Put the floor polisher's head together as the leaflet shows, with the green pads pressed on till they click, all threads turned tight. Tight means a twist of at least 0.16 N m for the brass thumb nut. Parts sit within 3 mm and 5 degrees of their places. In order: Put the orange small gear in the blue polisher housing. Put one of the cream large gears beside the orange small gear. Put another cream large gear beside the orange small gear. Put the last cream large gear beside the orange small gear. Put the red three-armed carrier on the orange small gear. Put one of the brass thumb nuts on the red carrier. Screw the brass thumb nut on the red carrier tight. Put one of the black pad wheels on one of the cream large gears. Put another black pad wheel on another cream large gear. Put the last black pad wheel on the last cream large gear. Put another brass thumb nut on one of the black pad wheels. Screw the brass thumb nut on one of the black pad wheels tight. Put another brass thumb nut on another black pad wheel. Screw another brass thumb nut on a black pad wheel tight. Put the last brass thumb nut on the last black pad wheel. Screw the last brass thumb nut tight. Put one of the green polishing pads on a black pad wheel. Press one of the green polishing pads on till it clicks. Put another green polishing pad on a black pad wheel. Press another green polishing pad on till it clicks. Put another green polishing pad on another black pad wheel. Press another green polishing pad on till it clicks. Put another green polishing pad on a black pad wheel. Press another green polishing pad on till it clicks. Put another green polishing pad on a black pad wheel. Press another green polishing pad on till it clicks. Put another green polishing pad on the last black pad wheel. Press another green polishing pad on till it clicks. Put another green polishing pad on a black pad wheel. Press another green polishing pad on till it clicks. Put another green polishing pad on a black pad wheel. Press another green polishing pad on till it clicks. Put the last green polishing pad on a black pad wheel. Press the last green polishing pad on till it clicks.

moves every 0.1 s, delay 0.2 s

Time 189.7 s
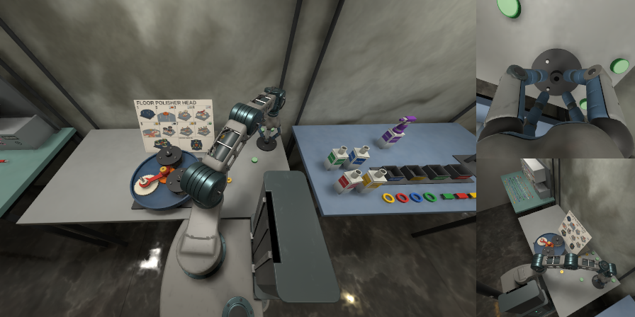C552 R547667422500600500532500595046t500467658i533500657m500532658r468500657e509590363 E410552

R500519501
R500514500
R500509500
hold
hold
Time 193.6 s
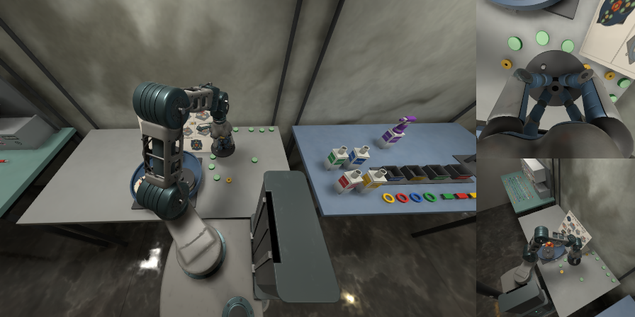C552 R476651388501600501550499587024t500478656i521500657m500522657r478500657e452552326 E410552

R452492473499503500500
R451492473499503500500
R452492474499504500500
R451492473500504500500
R451493473500503501500
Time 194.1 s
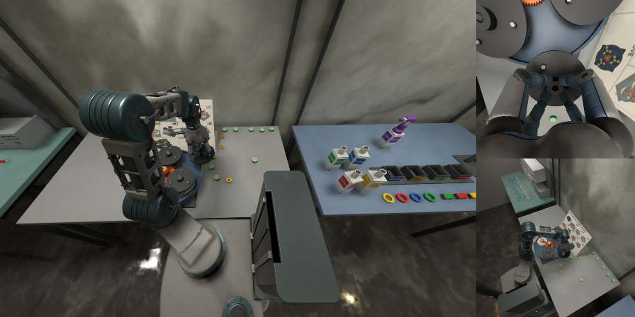C552 R450647374501600500556499583024t500478656i521500657m500522657r478500657e438548309 E410552

R452492473500503501500
R452492474499504500500
R452493473499504500500
R451494473500503500500t500522488m499464477
R452494473500503501500m499464477
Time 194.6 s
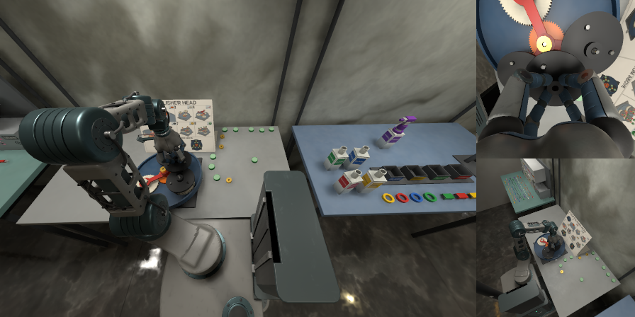C552 R424643360501600500562499579024t500478656i521500657m500522657r478500657e430547294 E410552

R452494474500503501500m499464476
R454495476500503500500m499464476
R459497477499503500500i466501477m499464477r536501476
R468499482499503501500i466501477m499464477r536501476
R479501489500502501500i466501477m499464476r536501476
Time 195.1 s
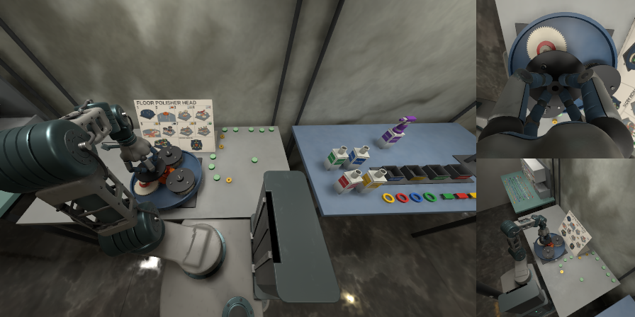C552 R399640346501600500566499575024t500478656i521500657m500521657r478500657e425547285 E410552

R490501495i466501477m499464476r536501476
R497501498i466501477m498464477r536501476
Ri466501477m498464477r536501476
Ri466501477m498464476r536501476
Ri466501477m498464476r536501476
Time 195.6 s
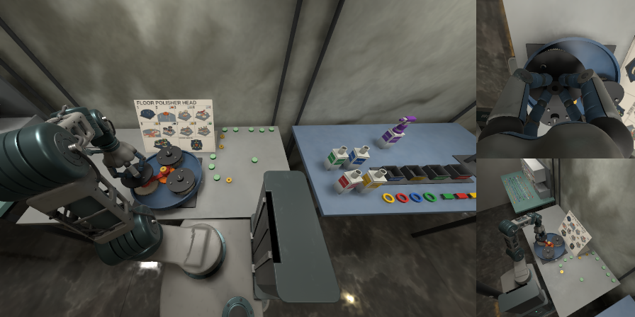C552 R391641342500600500568500573024t500478656i521500657m500522657r478500657e424547284 E410552

Ri466501477m498464476r536501476
Ri466501477m498464477r536501476
R500499500i466501477m498464477r536501476
Ri466501477m498464476r536501476
Ri466501477m498464476r536501476
R500500500i466501477m498464476r536501476
R500504500i466501477m498464477r536501476
R500509500i466501477m498464477r536501476
R500512501i466501477m498464477r536501476
R500515501i466501477m498464477r536501476
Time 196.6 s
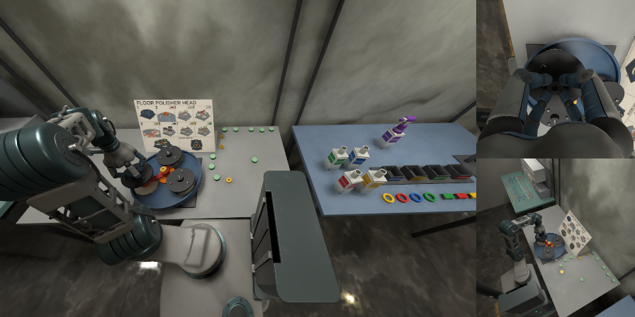C552 R391642342500600500568500573024t500478656i521500657m500522657r478500657e423547285 E410552

R500520500i466501477m498464477r536501476
R500522499i466501477m498464477r536501476
R500518499i466501477m498464477r536501476
R501511500i466501477m498464477r536501476
R501505500i466501477m498464477r537501476
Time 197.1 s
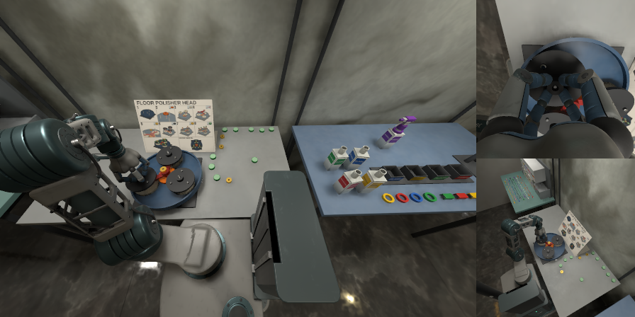C552 R391652342500600500568500573024t500478656i521500657m500522657r478500657e421548289 E410552

R500501500i466501477m498464477r537501476
Ri466501477m498464477r537501476
Ri466501477m498464477r537501476
Rt500517492i473501484m498472484r529501483
Rt500506498i490500496m499490496r510500496
Rt500499500i501500500m500501500r499500500
Rt500497500i503500500m500503500r497500500
Rt500495499i505500499m500505499r495500499
Rt500490499i510500499m500510499r491500499
